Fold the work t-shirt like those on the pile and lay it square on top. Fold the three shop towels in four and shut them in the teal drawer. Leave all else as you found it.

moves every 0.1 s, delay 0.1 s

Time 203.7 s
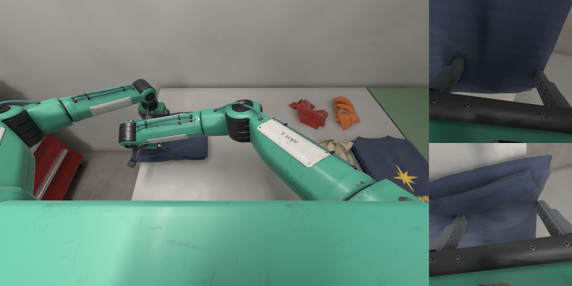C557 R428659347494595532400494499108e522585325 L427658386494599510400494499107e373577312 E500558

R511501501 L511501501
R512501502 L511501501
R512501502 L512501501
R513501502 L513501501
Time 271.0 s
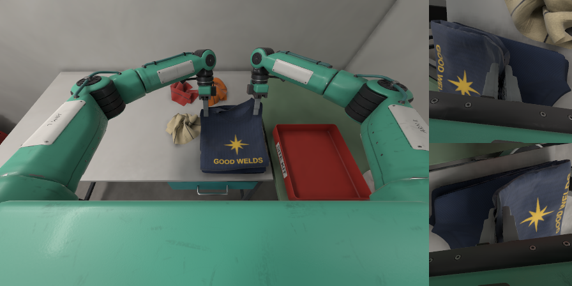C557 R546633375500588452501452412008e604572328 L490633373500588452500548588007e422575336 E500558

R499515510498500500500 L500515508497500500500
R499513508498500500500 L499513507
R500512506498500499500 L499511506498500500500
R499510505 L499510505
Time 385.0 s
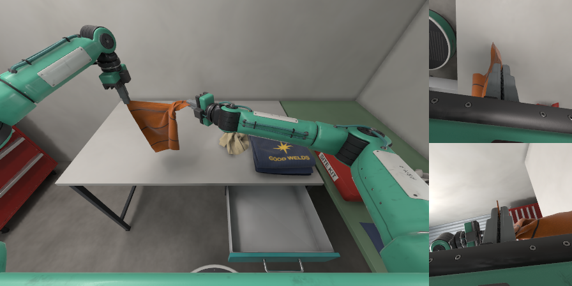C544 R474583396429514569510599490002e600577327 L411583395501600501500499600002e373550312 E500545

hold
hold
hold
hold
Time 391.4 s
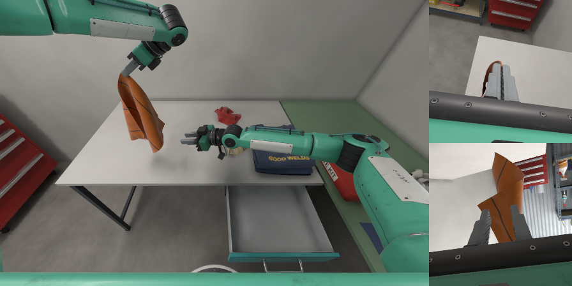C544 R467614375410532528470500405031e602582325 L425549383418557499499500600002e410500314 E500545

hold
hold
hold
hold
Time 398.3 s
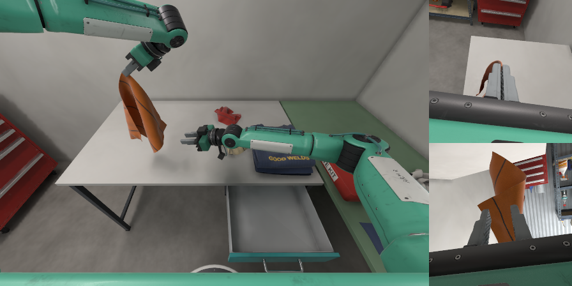C544 R467614375410532528470500405031e602582325 L425549385418557510512500599002e409499313 E500545

L502499503500515500500
L503499503500516500500
L503499504500517499500
L503499504501517499500e488497491
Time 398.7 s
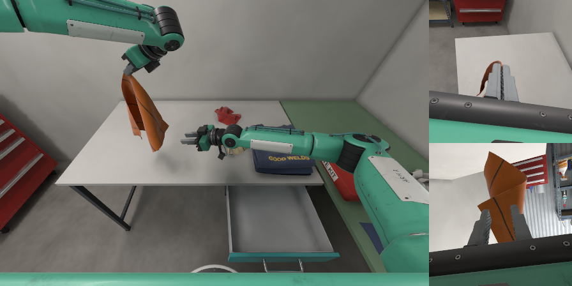C544 R467614376410532528470500405031e602581325 L426549387422557527533500594002e404497310 E500545

L502498504501517500500
L503498504500517500500
L503499504500517500500
L503499504500517500500
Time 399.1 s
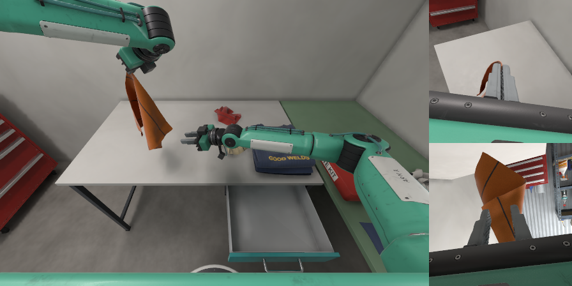C544 R467614376410532528470500405031e602581325 L428548389432557546556500583002e397496305 E500545

L503499504500517500500
L503499504500517500500
L503499504501517500500
L503498504501517500500e482505491
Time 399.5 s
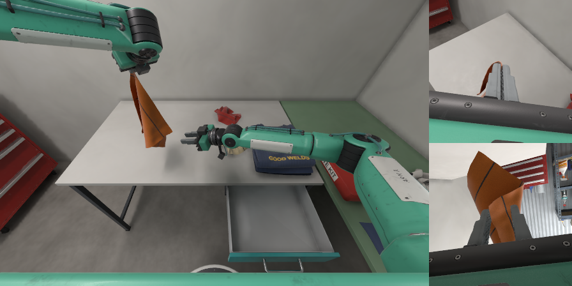C544 R467614376410532528470500405031e602581325 L429549392445557561575500566002e389497301 E500545

L503498504500517500500e482505490
L503498503500517500500e482508491
L503499503500517500500
L503499504500517499500
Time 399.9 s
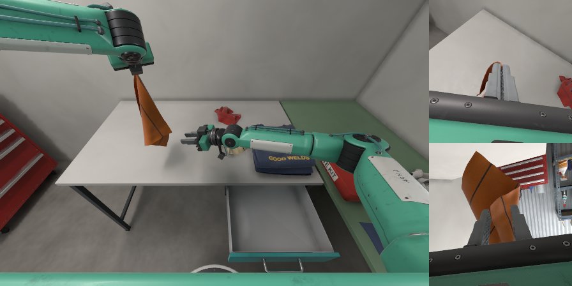C544 R467614376410532528470500405031e602581325 L430548394462557573589500546002e381499296 E500545

L503499504500517499500
L503499504501517500500
L503499504501516500500
L503499503500514500500
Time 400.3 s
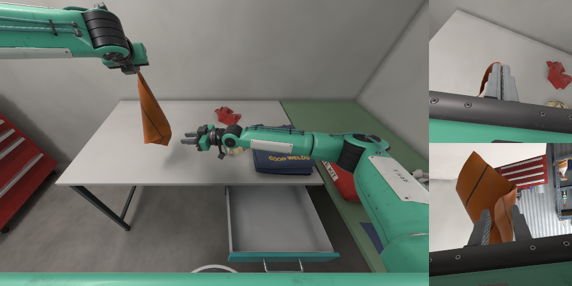C544 R468614376410532528470500405031e602581325 L431549396481557580597500523002e373505292 E500545

L503498502500512500500e492506495
L503498502500511500500
L502498501500508500500
L502499501501506500500
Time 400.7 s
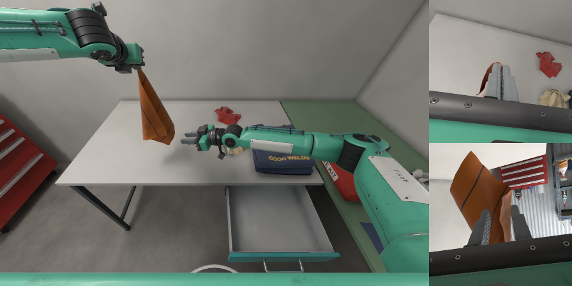C544 R467614376410532528470500405031e602581325 L432548398496557582600500505002e368508289 E500545

L501499500501504500500
hold
hold
hold
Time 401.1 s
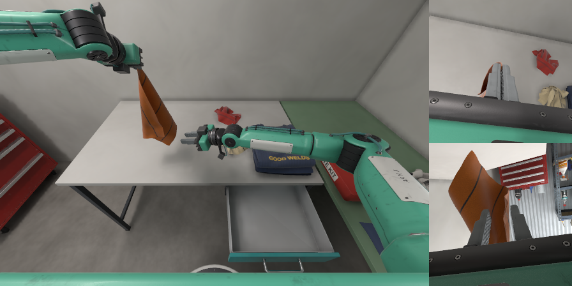C544 R468614376410532528470500405031e602581325 L432549398500557582600500501002e366509288 E500545

hold
hold
hold
hold
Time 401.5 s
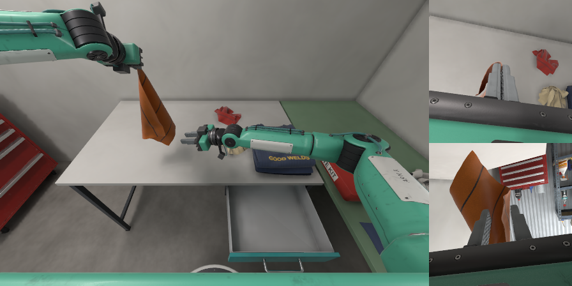C544 R467614376410532528470500405031e602581325 L432548398499557583600500501002e366509288 E500545

hold
hold
hold
hold
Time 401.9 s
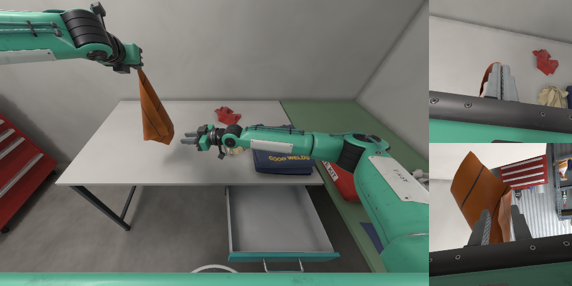C544 R467614376410532528470500405031e602581325 L432548398499557583600500501002e366509288 E500545

hold
hold
hold
hold
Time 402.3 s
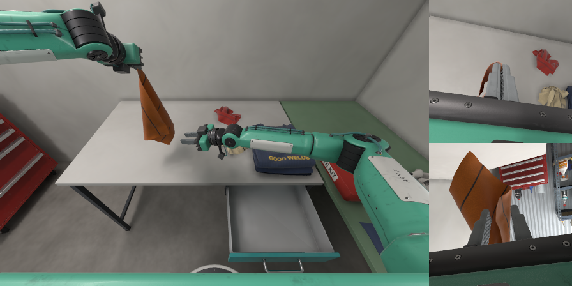C544 R467614376410532528470500405031e602581325 L432548398499557583600500501002e366509288 E500545

hold
hold
hold
hold
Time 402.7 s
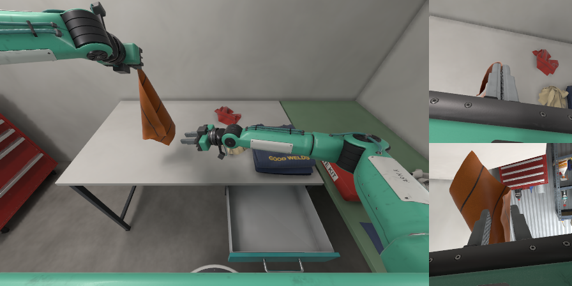C544 R467614376410532528470500405031e602581325 L432548398499557583600500501002e366509288 E500545

hold
hold
hold
hold
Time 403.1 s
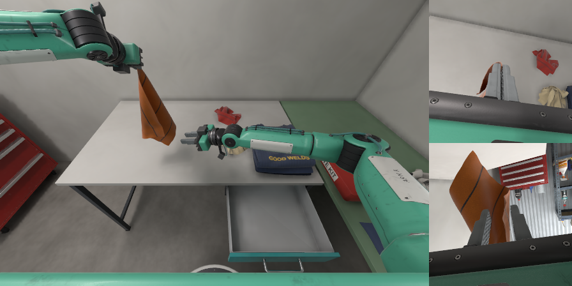C544 R467614376410532528470500405031e602581325 L432548398499557583600500501002e366509288 E500545

hold
hold
hold
hold
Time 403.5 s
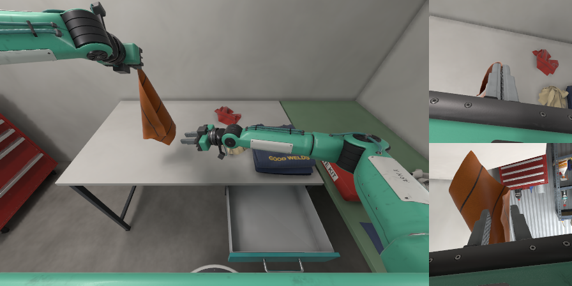C544 R467614376410532528470500405031e602581325 L432548398499557583600500501002e366509288 E500545

hold
hold
hold
hold
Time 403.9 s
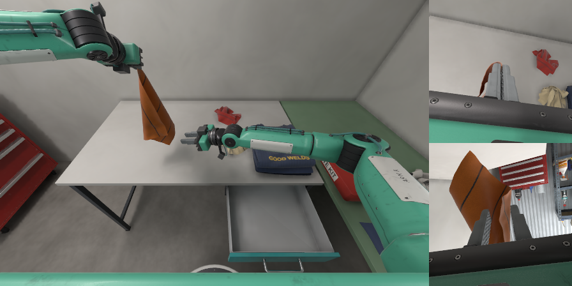C544 R467614376410532528470500405031e602581325 L432548398499557583600500501002e366509288 E500545

hold
hold
hold
hold
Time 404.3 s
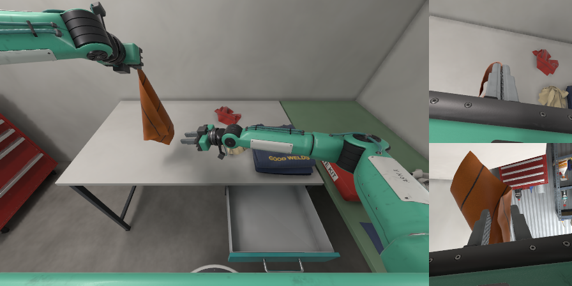C544 R467614376410532528470500405031e602581325 L432548398499557583600500501002e366509288 E500545

R499498498
R493496501
R487495505
R481494508
R478495509
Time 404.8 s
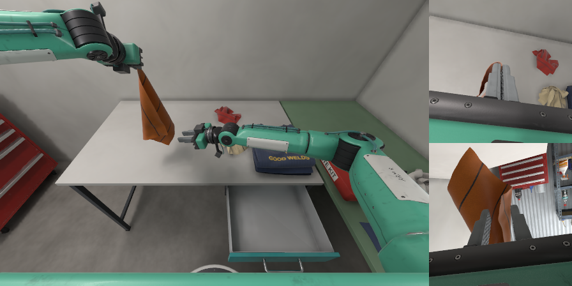C544 R464613378410532528470500405031e599581327 L432548398499557583600500501002e366509288 E500545

R476496508
R476497508500500500497e474499508
R477499508500500500497e473501507
R478501507e474505505
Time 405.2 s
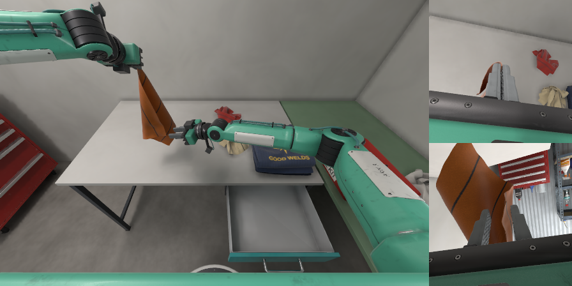C544 R453612382409532528470500405031e589580330 L432549398499557582600500501002e366509288 E500545

R480504506
R483504504
R491502501
hold
